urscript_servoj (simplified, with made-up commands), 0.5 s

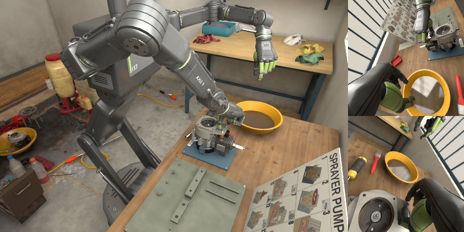R joints 119 11 -147 105 117 3 1, 458 14 942, 3 7 -100, 43 90 8, 6, tips 18 31 105, 18 60 107, 6 45 63, -10 43 56, -22 42 51. L joints 98 66 -94 96 113 -61 -34, 493 273 1047, 0 1 -100, -50 86 1, 19, tips 15 -23 124, 15 -71 126, 6 -43 74, -10 -40 66, -21 -39 60. Torso joints 453. Base. Camera 604 -639 1476, -40 70 -60, 87 48 -2
right: servoj([2.0856, 0.1864, -2.5648, 1.8277, 2.0492, 0.0508, 0.0224])
right: rq_move(238)
right: set_thumb([0.018, 0.031, 0.105])
right: set_index([0.018, 0.060, 0.107])
right: set_middle([0.006, 0.045, 0.063])
right: set_ring([-0.010, 0.043, 0.056])
right: set_little([-0.022, 0.042, 0.051])
left: servoj([1.7039, 1.1444, -1.6402, 1.6785, 1.9667, -1.0625, -0.5902])
left: rq_move(204)
left: set_thumb([0.015, -0.023, 0.124])
left: set_index([0.015, -0.071, 0.126])
left: set_middle([0.006, -0.043, 0.074])
left: set_ring([-0.010, -0.040, 0.066])
left: set_little([-0.021, -0.039, 0.060])
set_torso([0.453])
set_base([0.000, 0.000, 0.0000])

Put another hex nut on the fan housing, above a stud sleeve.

right: servoj([2.0998, 0.2068, -2.5431, 1.8367, 2.0420, 0.0219, 0.0266])
right: rq_move(229)
right: set_thumb([0.018, 0.028, 0.105])
right: set_middle([0.006, 0.044, 0.064])
left: servoj([1.7043, 1.1443, -1.6403, 1.6791, 1.9662, -1.0625, -0.5893])
left: set_little([-0.021, -0.039, 0.059])
set_base([0.000, 0.000, -0.0003])
